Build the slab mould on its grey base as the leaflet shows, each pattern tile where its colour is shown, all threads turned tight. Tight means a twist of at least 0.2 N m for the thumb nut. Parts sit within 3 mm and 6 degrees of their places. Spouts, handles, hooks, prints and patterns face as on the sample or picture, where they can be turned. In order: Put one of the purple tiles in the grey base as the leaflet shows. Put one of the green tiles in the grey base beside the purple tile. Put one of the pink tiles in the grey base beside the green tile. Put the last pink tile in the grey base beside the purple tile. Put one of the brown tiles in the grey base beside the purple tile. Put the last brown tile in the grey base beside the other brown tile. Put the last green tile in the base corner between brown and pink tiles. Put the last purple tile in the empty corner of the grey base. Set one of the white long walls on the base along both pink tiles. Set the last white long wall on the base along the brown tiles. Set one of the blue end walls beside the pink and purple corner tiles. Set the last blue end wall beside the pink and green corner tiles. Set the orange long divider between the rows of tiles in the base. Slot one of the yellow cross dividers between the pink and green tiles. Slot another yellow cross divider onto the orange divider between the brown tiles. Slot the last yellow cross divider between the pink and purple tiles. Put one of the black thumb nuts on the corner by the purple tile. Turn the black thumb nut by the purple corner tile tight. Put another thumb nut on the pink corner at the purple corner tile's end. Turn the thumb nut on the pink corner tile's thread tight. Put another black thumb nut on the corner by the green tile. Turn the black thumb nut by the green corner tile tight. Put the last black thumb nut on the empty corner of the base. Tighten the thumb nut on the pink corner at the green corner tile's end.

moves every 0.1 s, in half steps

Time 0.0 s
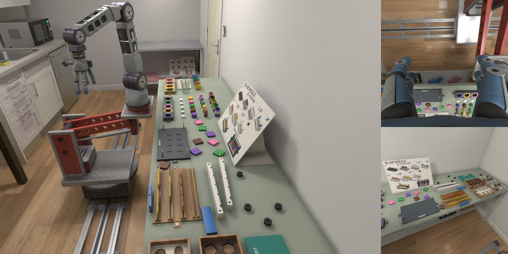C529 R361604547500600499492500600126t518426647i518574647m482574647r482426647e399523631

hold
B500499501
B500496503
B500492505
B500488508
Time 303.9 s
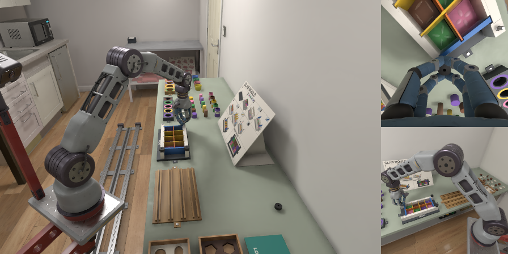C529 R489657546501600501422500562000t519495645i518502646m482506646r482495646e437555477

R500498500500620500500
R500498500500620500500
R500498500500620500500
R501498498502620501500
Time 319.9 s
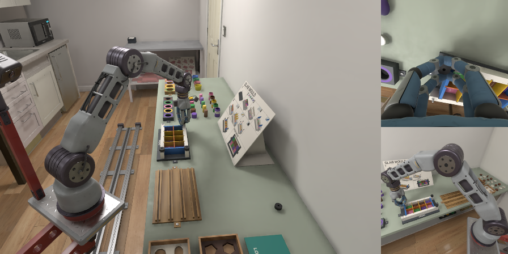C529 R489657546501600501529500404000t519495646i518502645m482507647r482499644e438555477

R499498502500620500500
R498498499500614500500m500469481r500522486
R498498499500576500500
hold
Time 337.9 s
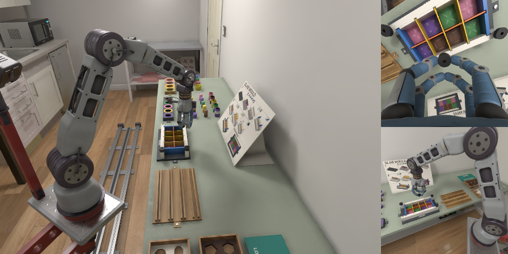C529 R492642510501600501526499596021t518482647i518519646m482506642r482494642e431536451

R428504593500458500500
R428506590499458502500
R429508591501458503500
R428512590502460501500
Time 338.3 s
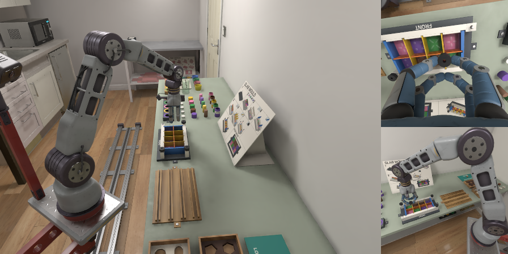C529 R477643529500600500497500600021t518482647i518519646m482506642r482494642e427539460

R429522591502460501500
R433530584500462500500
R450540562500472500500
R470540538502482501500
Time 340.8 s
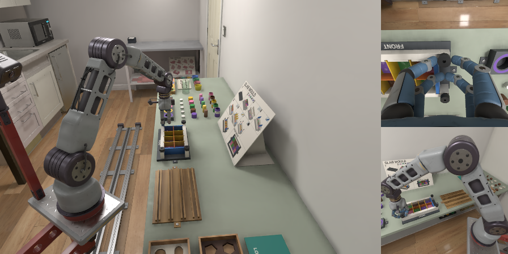C529 R464656544500600501492499600025t518480647i518521647m482507643r482492643e424545473

R495500502500486500500t500497500i500504500m500504500r500497500
R490500501500470500500t500496499m500503500
R480500498500462500500t500498500i500502500m500504501r500496501
R475502495500462500500t500501500i500499500m500508503r500492503
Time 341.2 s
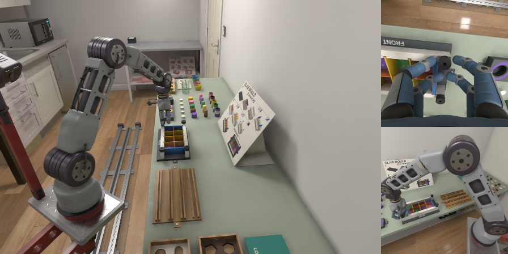C529 R462656544500600501476499597032t518476646i518524647m482511643r482489643e424545473

R481502497500476500500m500509503r500490503
R492500498500490500500t500501500m500508503r500491503
R500500500m500506502
Rr500497501
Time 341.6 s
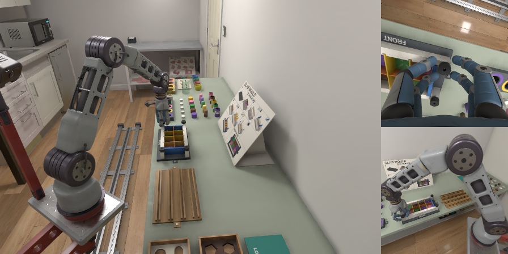C529 R460657544500600501465499594029t518478647i518523647m482520646r482479646e422544472

Rm500502500
R500500500500476500500t500504500i500496500m500496500r500503500
R500500500500432500500t500505500i500495500m500495500r500504500
R500500500500398500500t500505500i500495500m500495500r500504500
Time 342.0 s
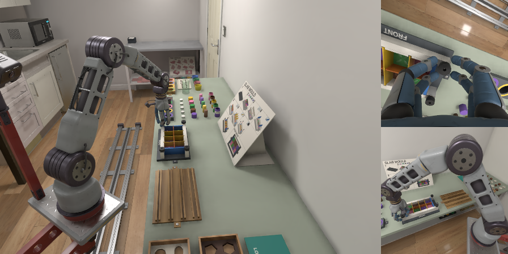C529 R460657544500600501455499589025t518480647i518521647m482520647r482480646e422544472

R500500500500386500500t500505500i500495500m500495500r500504500
R500500500500384500500t500505500i500495500m500495500r500504500
R500500500500384500500t500505500i500495500m500495500r500504500
R500500500500384500500t500505500i500495500m500495500r500504500
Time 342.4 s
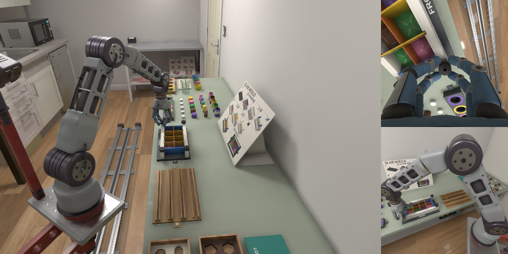C529 R460657544500600500402500521011t518487647i518514647m482513647r482485646e422544473

R500500500500384500500t500505500i500495500m500495500r500504500
R500500500500382500500t500505500i500495500m500495500r500505500
R500500500500382500500t500505500i500494500m500495500r500505500
R500500500500408500500t501500500i500494500m500500499r500505500
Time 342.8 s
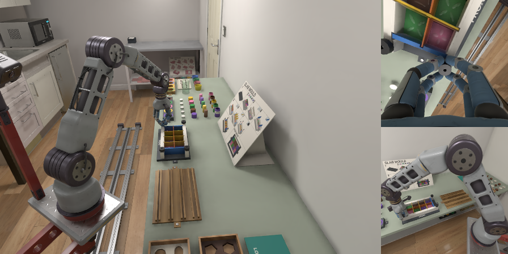C529 R460657544500600500418500443000t518493647i518509647m482507647r482490647e422544473

R500500500500450500500t500499500i500499499m500502500r500505500
R500500500500510500500t500504498i500493497m500494498r500506498
R500498500500568500500t500513495i500482491m500483493r500515492
R501498498500604500500t500519490i500472484m500474485r500524485
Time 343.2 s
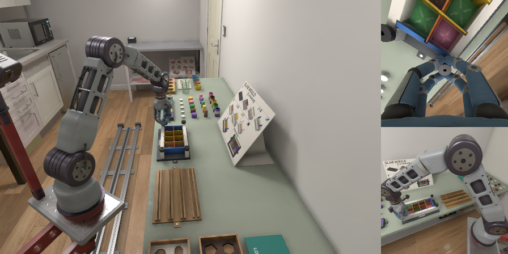C529 R460657544500600500418500442000t519495646i518507647m482506646r482494646e422544473

R500498500500618500500t500515493i500479488m500479489r500519489
R502498501500620500500t499513493i500480489m500478488r500520489
R502498501500620500500t499515492i500477487m500476487r500522488
R502498501500620500500t499517490i500475485m500473484r500525485
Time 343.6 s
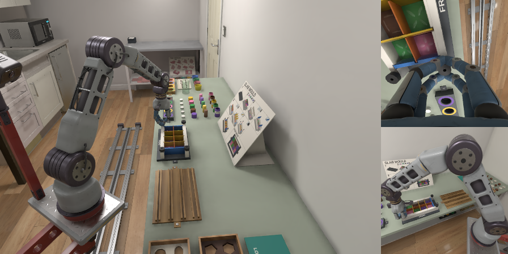C529 R460657544500600500402500521000t519497645i518504646m482505646r482494646e422544473

R502498501500620500500i500474484m500472483r500526484
R502498501500620500500t499518490
R502498501500620500500
R502498501500620500500
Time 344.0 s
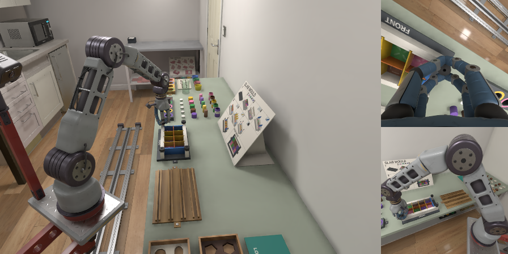C529 R460657544500600501450499586000t519497646i518504646m482503645r482496645e422544472

R502498501500620500500
R502498501498620499500
R500498500498620499500i500473483
R500498500500620500500
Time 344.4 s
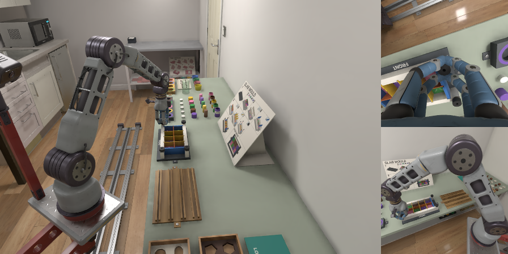C529 R460657544500600500520500598000t519497646i518504646m482502645r482496645e422544473

R501498498500620500500
R500498500500620500500
R500498500500620500500
R500498500500620500500
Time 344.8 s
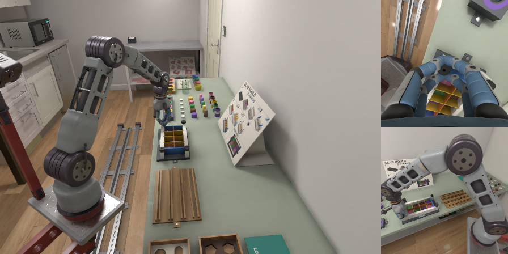C529 R460657544500600501591500542000t519497646i518504646m482503645r482496645e422544472

R500498500500620500500
R500498500500620500500
R500498500500620500500t499519489
R502498501500620500500
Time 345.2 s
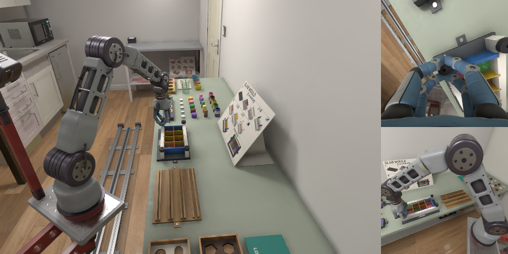C529 R460657544500600501592501461000t519497646i518504646m482503645r482496645e422544472

R502498501498620499500
R502498501500620500500
R501498503500620500500
R502498501500620500500
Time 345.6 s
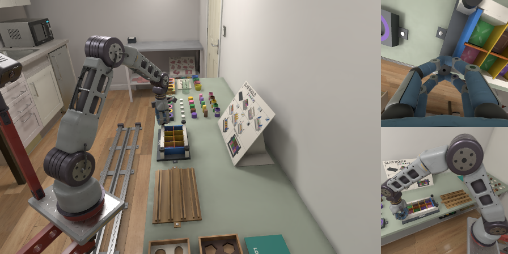C529 R460657544500600501542501409000t519497646i518504646m482503645r482496644e422544472

R502498501500620500500
R502498501500594500500
R502498501500550500500
hold
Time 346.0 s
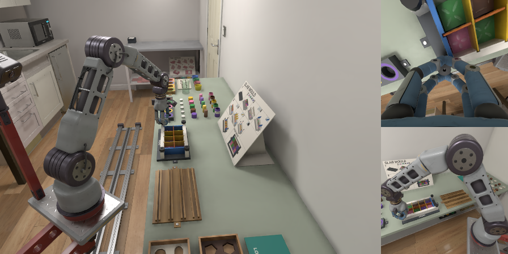C529 R460657544500600501471501404000t519497646i518504646m482503646r482497644e422544472

R502498501500502500500
hold
Rt499518489i500474484r500523486
R502498501500496500500t499511493i500481489m500482489r500516491
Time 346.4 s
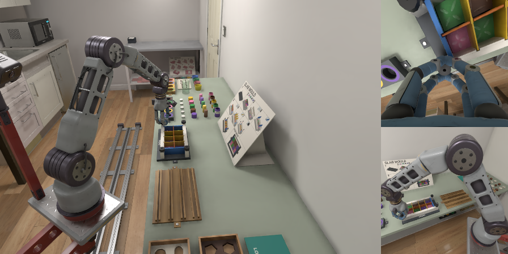C529 R460657544500600501470501405000t519498646i518504646m482503646r482497644e422544472

R502498501500484500500t499499498i500497497m500497497r500502498
R502498501500446500500t499490501i500508501m500509501r500491502
R502496501500406500500t499489502i500510502m500511502r500489503
R500496500500384500500t499489502i500510502m500512502r500489503
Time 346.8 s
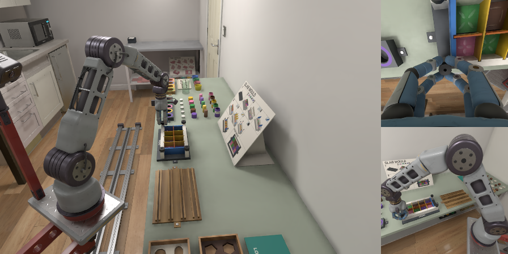C529 R460657544500600501512501401006t518488646i518511646m482509646r482489646e422544473

R501500498500378500500i500507501m500511502
R501502498500378500500t500499500i500503500r500498500
R500502500500380500500i500499500m500501500r500501500
R498500499500380500500m500497500
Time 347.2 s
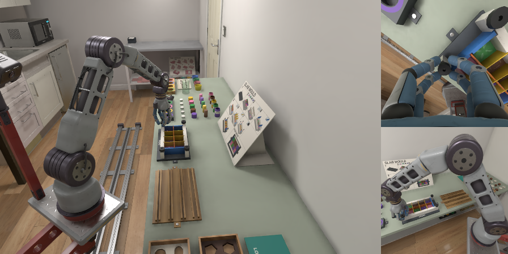C529 R460657544500600501582500443013t518486647i518515647m482517647r482486647e422544472

R498500499500380500500
R500500500500380500500t500501500
R500500500500380500500
R500500500500380500500
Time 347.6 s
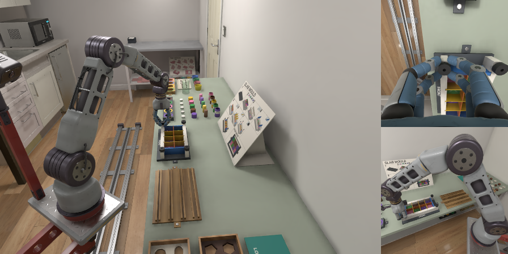C529 R460657544500600501597499523011t518487646i518513647m482514647r482486647e422544472

R500500500500380500500
R500500500500380500500
R500500500500380500500
R500500500500382500500
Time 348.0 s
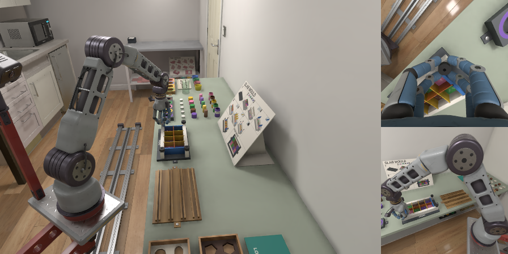C529 R460657544500600501548499587010t518487646i518513647m482514647r482486647e422544472

R500500500500382500500
R500500500500380500500
R500500500500380500500
R500500500500380500500
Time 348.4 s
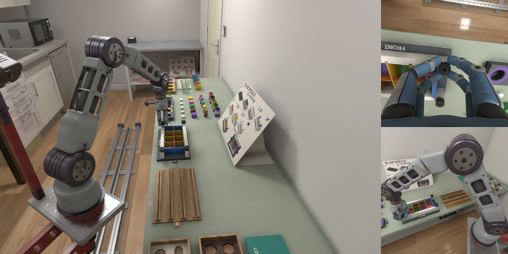C529 R460657544500600501468499595010t518487646i518513647m482514647r482486647e422544472

R500500500500380500500
R500500500500380500500
R500500500500380500500
R500500500500380500500
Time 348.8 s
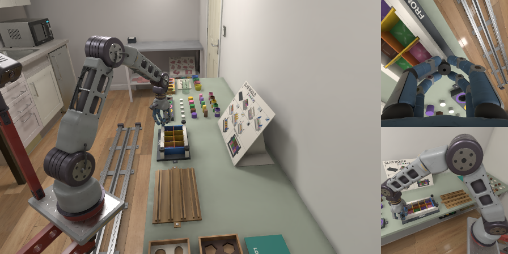C529 R460657544500600501408500540010t518487646i518513647m482514647r482486647e422544472

R500500500500380500500
R500500500500380500500
R500500500500380500500
R500500500501380498500
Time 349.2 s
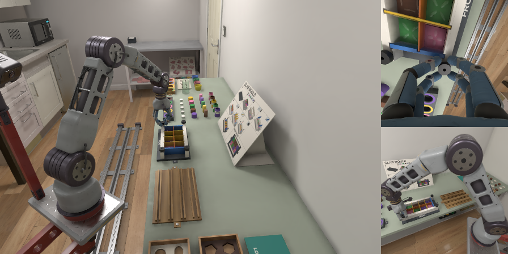C529 R460657544500600500409500459010t518487646i518513647m482514647r482486647e422544472

R500500500501388498500
R500500500500428500500
R500500500500470500500
hold
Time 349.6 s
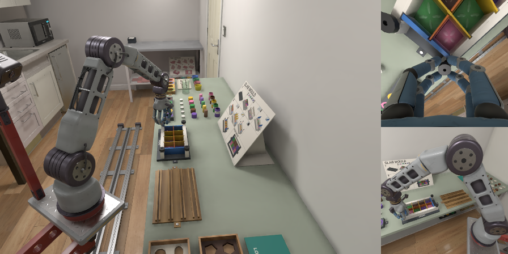C529 R460657544500600501434501425010t518487646i518513647m482514647r482486647e422544472

hold
hold
R500500500500504500500t500503500i500496499m500495499r500505499
R500500500500514500500t500505500i500494499m500494499r500506499
R500500500500552500500i500494500m500494500r500506500
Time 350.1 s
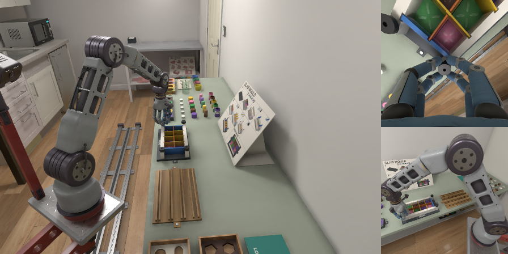C529 R460657544500600501432501427005t518489647i518511646m482510646r482490646e422544472

R500500500500592500500t500505500i500495500m500495500r500505500
R500500500500616500500t501500500i500495500m500500499r500505500
R500500500499620502500t500508497i500490496m500488495r500510496
R500500500499620502500t500516492i500480489m500477488r500520489
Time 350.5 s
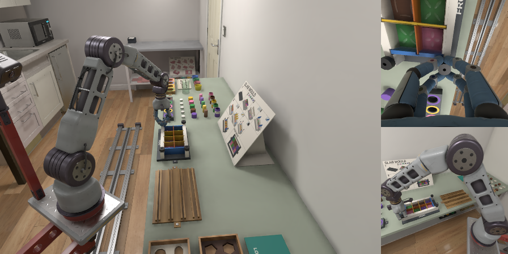C529 R460657544501600501402501480000t519491647i518506647m482509647r482494647e422544472

R500500500500620500500t500521488i500473482m500470482r500527482
R500500500500620500500t500520489i500473483m500472483r500527483
R500498500500620500500
R500498500500620500500
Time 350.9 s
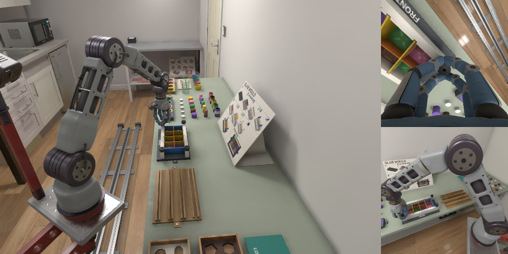C529 R460657544500600501426500567000t519496645i518503645m482504645r482497645e422544472

R500498500500620500500i500475484
R500498500500620500500
R500498500499620502500
R500498500500620500500
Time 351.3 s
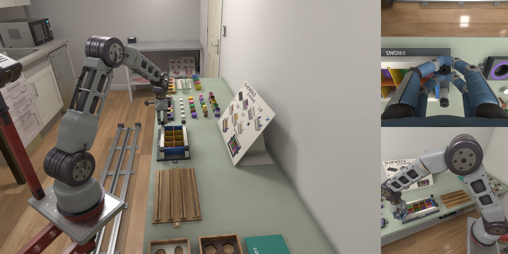C529 R460657544500600501499499600000t519496645i518503645m482504645r482497645e422544473

R500498500500620500500
R500498500500620500500
R500498500500620500500
R500498500500620500500
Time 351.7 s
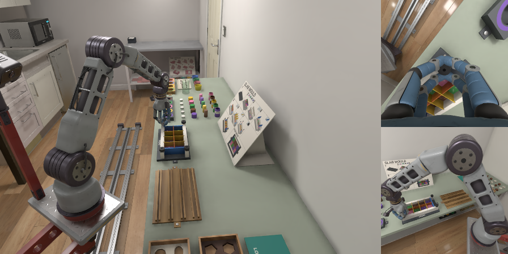C529 R460657544500600501574500567000t519496645i518503645m482504645r482497645e422544472

R500498500500620500500
R500498500500620500500
R500498500500620500500
R500498500500620500500
